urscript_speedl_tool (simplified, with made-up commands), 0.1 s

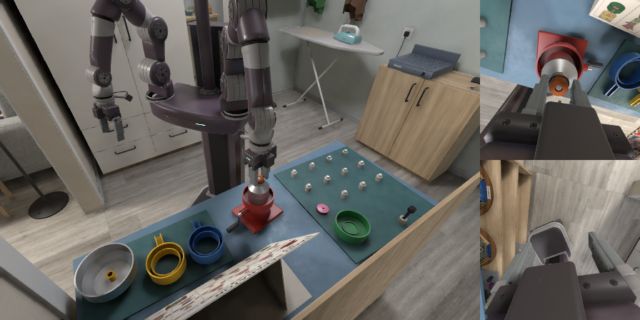R -515 529 808, -9 99 -12, -81 0 58, 94. L 56 554 570, 1 100 0, -76 0 -65, 40. Base. Camera 740, -1 64 77, 100 1 0

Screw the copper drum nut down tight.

right: speedl(in_tool([0.000, 0.000, 0.000, 0.00, 0.00, 0.00]), a=5)
right: rq_move(0)
left: speedl(in_tool([0.000, 0.000, 0.000, -0.01, -0.01, -2.06]), a=5)
left: rq_move(147)
set_base([0.000, 0.000, 0.00])
